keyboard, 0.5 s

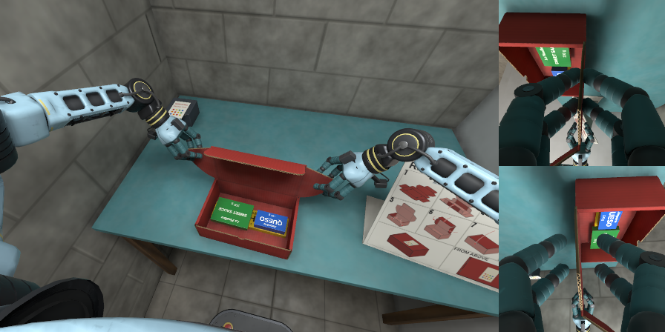R 203 507 336, -55 82 14, -27 -2 -96, 29, tips 19 -23 131, 19 23 131, -19 22 131, -19 -23 131. L -163 507 440, 55 82 -17, 27 2 96, 0, tips 19 6 130, 19 -6 131, -19 -7 130, -19 5 131. Base. Head 13 52. Camera 1512, 0 79 61, 100 0 0

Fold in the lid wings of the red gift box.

R> d1 w5 i3 q1 l1 x12 thumb 0 7 0 index 0 -5 0 middle 0 -6 0 ring 0 9 1 L> i3 q1 l1
